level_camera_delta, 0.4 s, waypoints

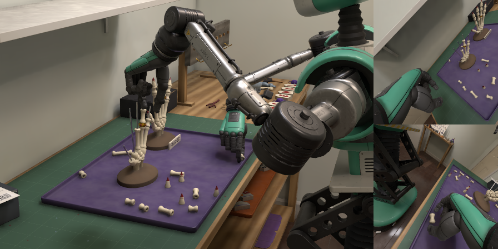R 183 624 1623, 13 99 -4, -27 0 -96, 22, tips 15 21 124, 15 73 126, 7 43 74, -10 40 66, -21 39 59. L -71 340 1179, 0 100 1, 77 0 -63, 10, tips 15 -29 125, 15 -65 126, 6 -43 74, -10 -41 66, -22 -39 60. Base. Camera 644, 1 31 95, 100 -3 0

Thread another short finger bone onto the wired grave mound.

R500501500500500500492t501505500i500494500m500500500r500500500l500500500 L500500500500500500501t500500500i500500500m500500499r500501500l501500500 B500500500
